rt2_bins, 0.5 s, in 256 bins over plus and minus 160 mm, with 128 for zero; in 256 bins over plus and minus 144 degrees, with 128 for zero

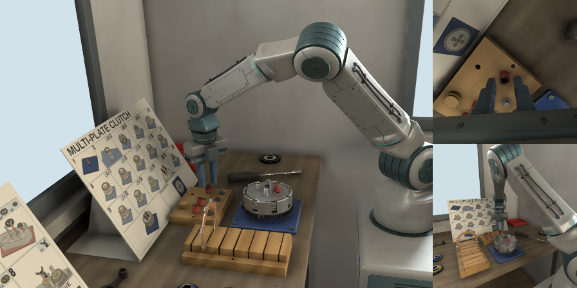R 572 14 880, 0 -1 -100, -70 -72 1, 25. Base. Camera 230 1056 1402, 27 -90 -35, -96 -26 -6

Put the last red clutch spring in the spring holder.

0 61 147 161 128 128 128 197 128 128 128
